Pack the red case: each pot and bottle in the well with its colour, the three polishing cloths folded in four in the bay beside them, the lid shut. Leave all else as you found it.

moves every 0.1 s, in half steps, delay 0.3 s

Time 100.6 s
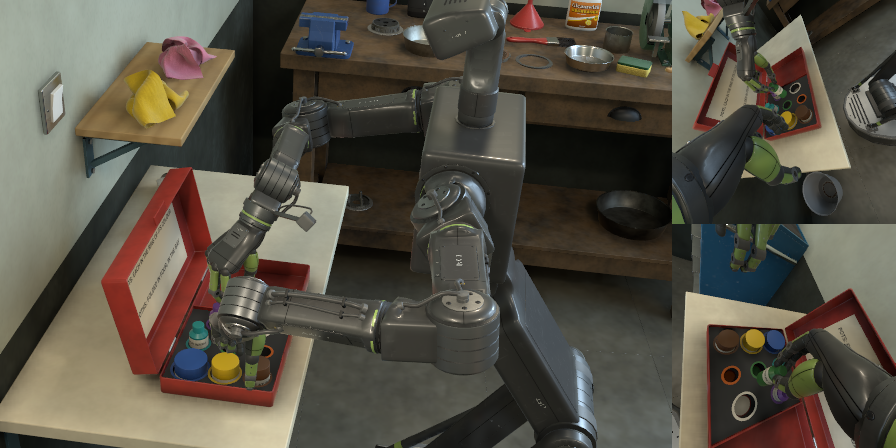C532 R469748584500600501429501430010t516533624i524557626m506557625r490543556l478542551e496706678 L479739530500600500518500402063t515492625i524415626m507414626r490460566l478461560e551681484

R499516498
R500510500
R502504501
hold
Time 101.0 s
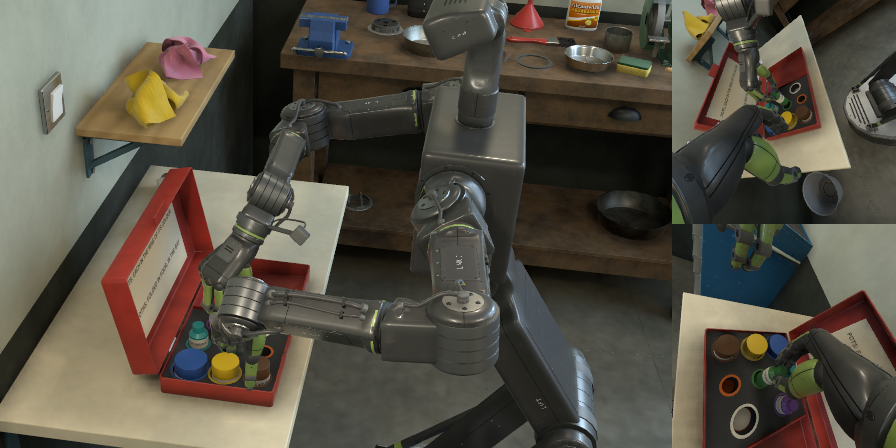C532 R467753579500600500430500429010t516533624i524557626m506557625r490543556l478542551e496705673 L479739530500600500518500402063t515492625i524415626m507414626r490460566l478461560e551681484

hold
hold
R501498502
hold
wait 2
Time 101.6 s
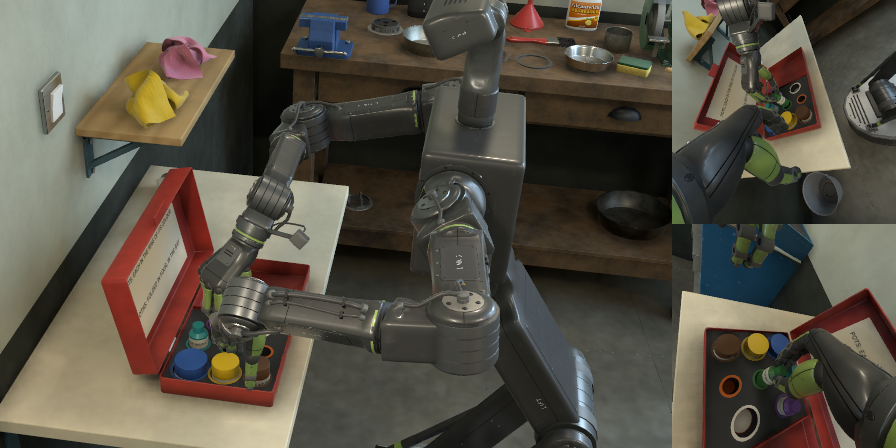C532 R466754579500600500430500429010t516533624i524557626m506557625r490543556l478542551e496706673 L479739530500600500518500402063t515492625i524415626m507414626r490460566l478461560e551681484

R503498503499500502500
hold
R503498503499500504500
R505498503499500504500
R506500502499500504500
R506502502498500506500
